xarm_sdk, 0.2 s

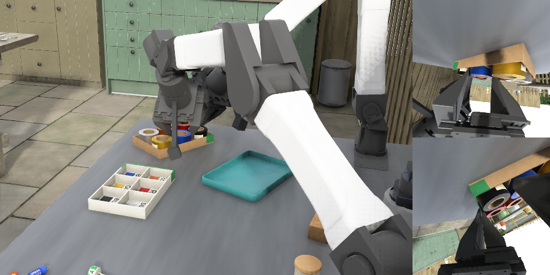R 452 -252 26, 64 -11 -76, 49 81 31, 3. L 467 -168 32, 10 -71 -69, 99 13 1, 49. Camera 142 748 414, 26 -89 -37, -96 -29 3
right.set_servo_cartesian([451.7, -252.2, 26.4, 158.1, 35.0, 135.7])
right.set_gripper_position(33)
left.set_servo_cartesian([467.2, -168.3, 32.1, 179.5, 46.2, 97.3])
left.set_gripper_position(556)

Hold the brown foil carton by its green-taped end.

right.set_servo_cartesian([451.8, -252.1, 26.2, 158.2, 35.1, 135.7])
right.set_gripper_position(16)
left.set_servo_cartesian([466.8, -168.6, 32.1, 179.5, 46.2, 97.3])
left.set_gripper_position(669)
